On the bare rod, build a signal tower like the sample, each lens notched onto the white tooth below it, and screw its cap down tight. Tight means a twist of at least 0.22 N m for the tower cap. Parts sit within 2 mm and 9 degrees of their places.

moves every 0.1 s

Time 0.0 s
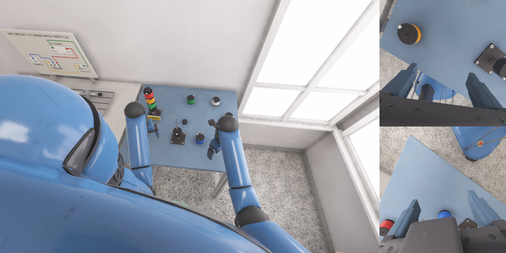C558 R534687334499600501422500437094e546644256 L447687352500600503595499531094e458653276

R500500500500500500480
R500495499503500501500
R500487497508501502500
R500481495512502505500
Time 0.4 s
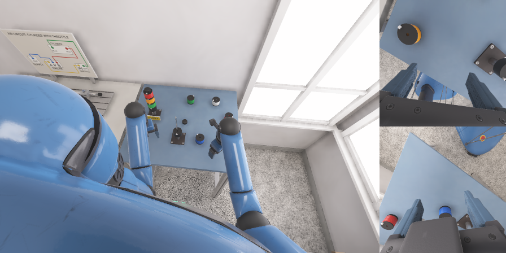C558 R534683333497600509422503438075e547646253 L447687352500600503595499531094e458653275

R500478494513503507500
R500477494514504508500
R500476494514504509500
R499475494514505510500
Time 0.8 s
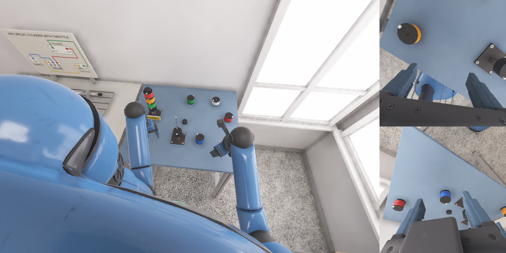C558 R534674331487595528418506443074e549650242 L446687353500600503595499531094e458653276

R499473494513505511500
R499472493513505511500
R500471492513505511500
R500471491512504510500
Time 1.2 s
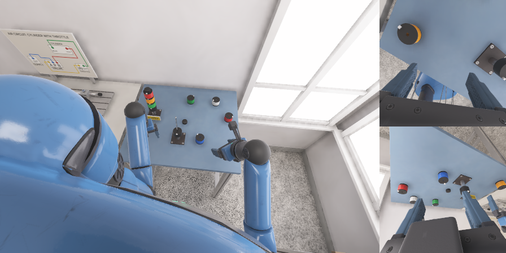C558 R534660327474582550413502451074e551652231 L446687352500600503595499531094e458653276

R500472491511504509500
R500476493508503507500
R501482496506501504500
R500490498
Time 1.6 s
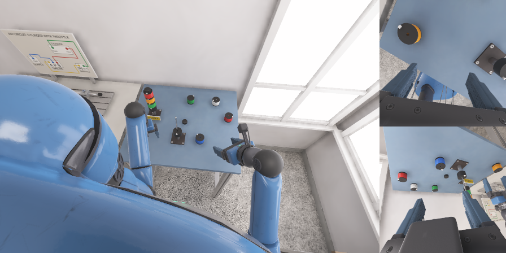C558 R534650325469573560411500455074e552653224 L446687353500600503595499531094e458653276

R500496499501500500500
hold
hold
B500500501
B502502507
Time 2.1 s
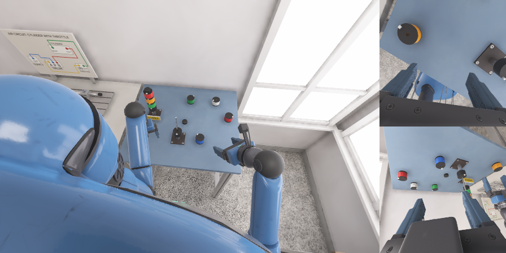C558 R534650324469573561411500455074e552653224 L446687352500600503595499531094e458653276

B506505517
B511508528
B514511538
B517514548
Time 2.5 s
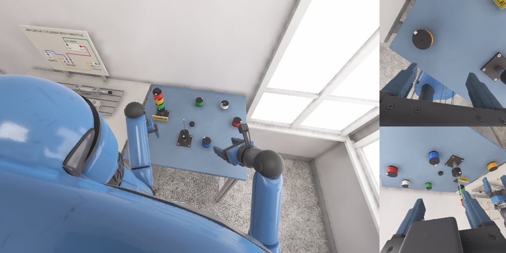C558 R534650325469573561411500455074e552653227 L446687353500600503595499531094e456654277

B520516557
B523518564
B524520570
R499500500 B525521574
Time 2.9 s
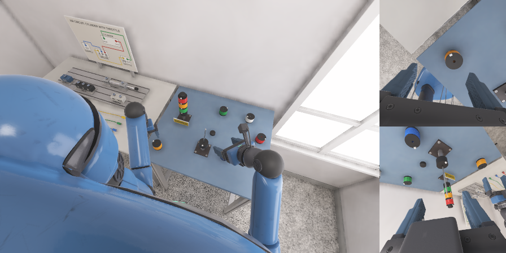C558 R534650325469573561411500455074e552653227 L446687353500600503595499531094e456653277

L499500500 B526522576
B526522576
B526522575
B525521572
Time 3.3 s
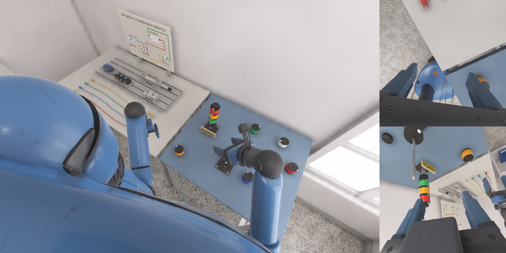C558 R534650324469573561411500455074e552653223 L446687352500600503595499531094e458653275

B523519567
B521518561
B519515553
B516512545
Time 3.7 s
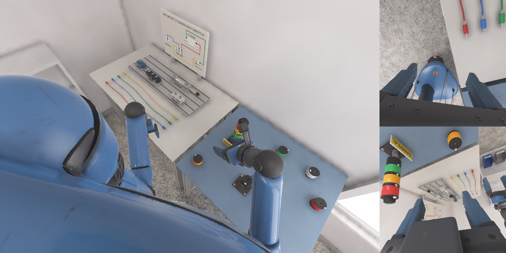C558 R534650324469573561411500455074e552653223 L447687352500600503595499531094e458653275

B512509535
B508507524
B504504513
hold
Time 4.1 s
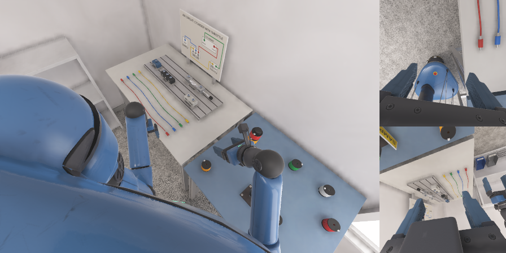C558 R534650324469574560411500455074e552653223 L447687352500600503595499531094e458653275

hold
hold
hold
hold
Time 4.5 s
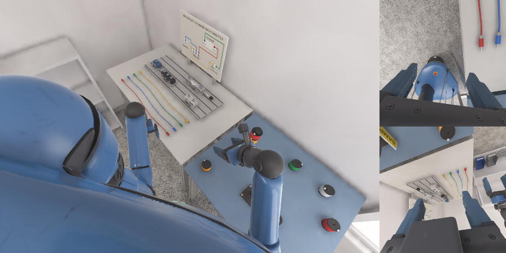C558 R534650325469573561411500455074e552653224 L446687353500600503595499531094e458653276

hold
hold
hold
hold
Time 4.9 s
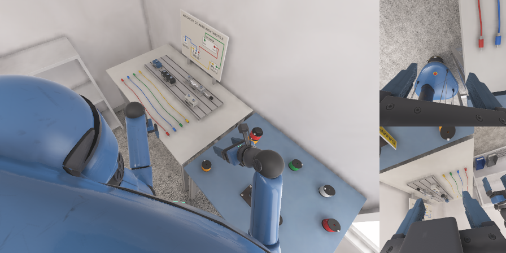C558 R534650324469573561411500455074e552653224 L447687352500600503595499531094e458653275

hold
R511504499500502499500
R522508498499502497500
R531511497500499494500
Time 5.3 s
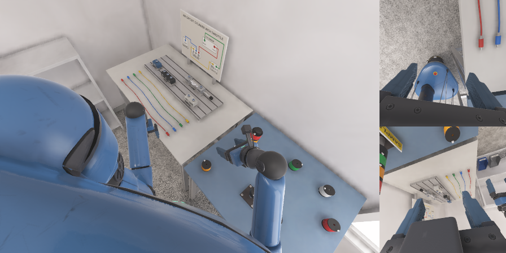C558 R539652324472574561410502456074e553653223 L447687352500600503595499531094e458653276

R536512496502495490500
R533512496504491488500
R527510497505489487500
R522508498504488487500
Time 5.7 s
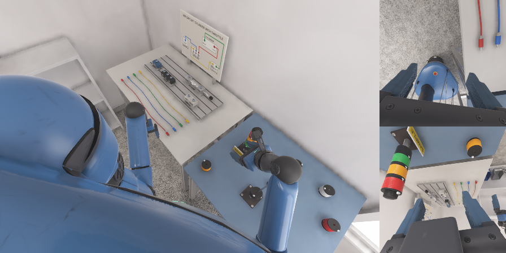C558 R553657323477575562418519446074e553654219 L446687352500600503595499531094e458653276

R519507498504487487500
R518507499504487487500
R518507499504487488500
R519506499504487488500
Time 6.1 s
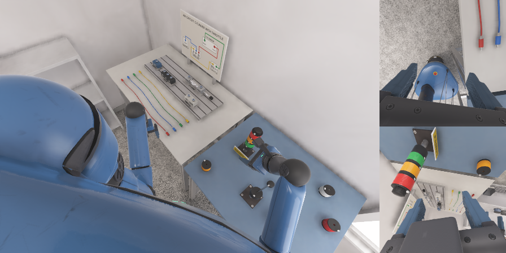C558 R561660322479576562436537433074e553654218 L447687352500600503595499531094e458653276

R519507499504488487500
R518507499504487487500
R518508499504487488500
R518508499504487488500
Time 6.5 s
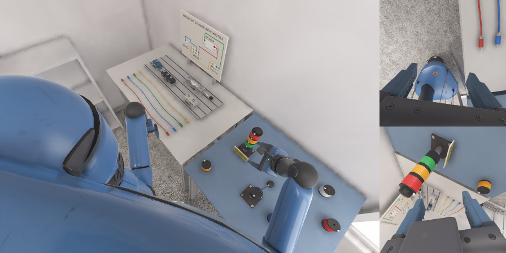C558 R569663321481576563459552425074e553654218 L446687352500600503595499531094e458653276

R518508499503487488500
R518507500503487488500
R518508500504487488500
R518508500504487488500
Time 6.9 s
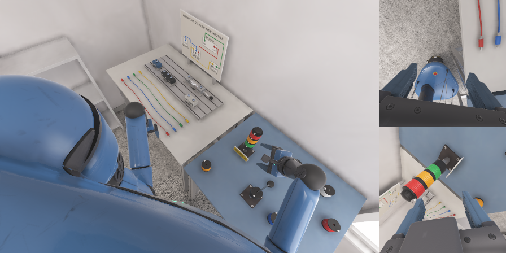C558 R578667321482576563486561422074e554654219 L446687352500600503595499531094e458653276

R517509500503487488500
R517508500503486488500
R518508500503486488500
R518508500504487488500
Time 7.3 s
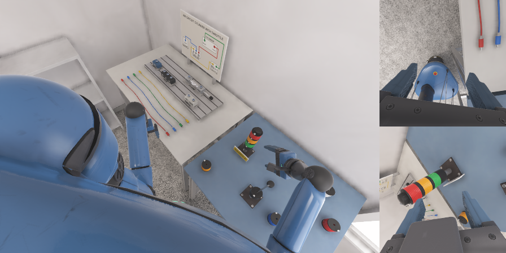C558 R585670321482576563511565425074e555653221 L447687352500600503595499531094e458653276

R517508500504487488500
R517508499503487488500
R518508499503487488500
R518508500504486488500
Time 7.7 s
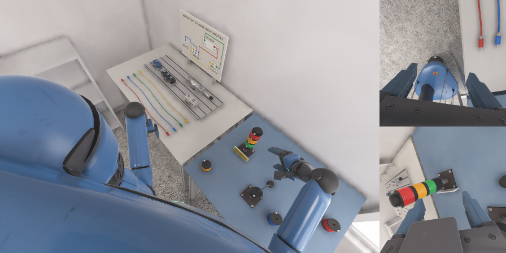C558 R593675321483575564541564435074e557653223 L446687352500600503595499531094e458653276

R518508500504486488500
R518508499503487488500
R517507499503487488500
R518507499504487488500
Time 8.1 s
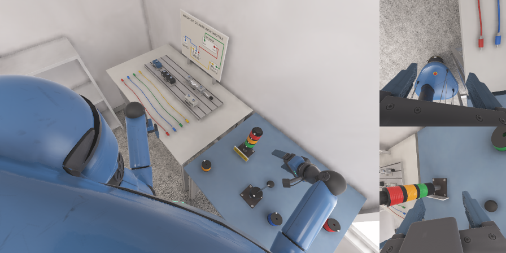C558 R601678321483575564564558450074e560653225 L446687352500600503595499531094e458653276

R518507499504487488500
R518506499504487487500
R518506499504487487500
R518506498504487488500
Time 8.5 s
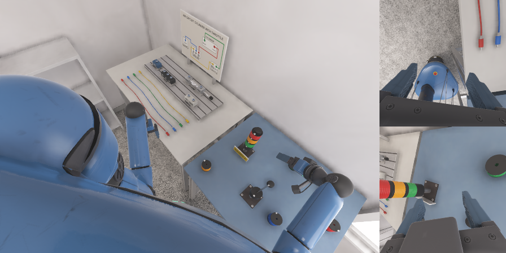C558 R608681321484574566581547466074e563652227 L446687352500600503595499531094e458653276

R518506498504487488500
R518506498504487488500
R518506498504487487500
R517506498504487487500
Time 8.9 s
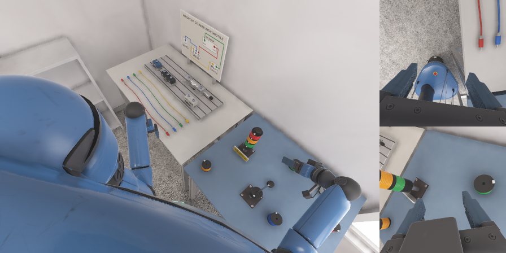C558 R617684320484573567594533487074e566652228 L446687352500600503595499531094e458653276

R518506498503488488500
R518506498503488488500
R518506497504487487500
R520506498504487487500
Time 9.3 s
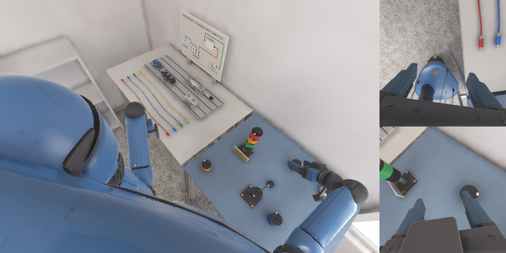C558 R625687319485572568599514507074e571651230 L446687352500600503595499531094e458653276

R522508498503488488500
R526511497503488489500
R529515498502488491500
R524519502499491498500
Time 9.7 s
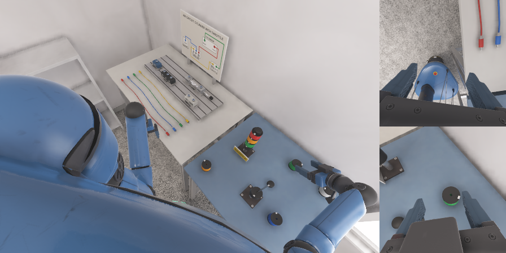C558 R635691318484571569596496527074e580648234 L447687352500600503595499531094e458653276

R515522506496494503500
R505519508496497503500
R499513507498499502500
R497507504
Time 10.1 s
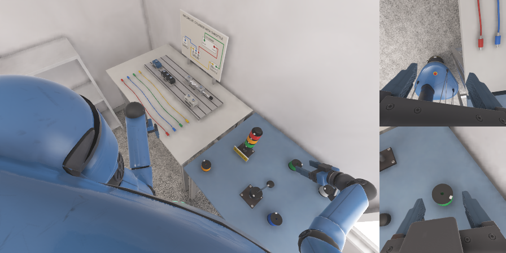C558 R640701320476573564594500535074e588643240 L446687352500600503595499531094e457653275

hold
hold
hold
R499507504
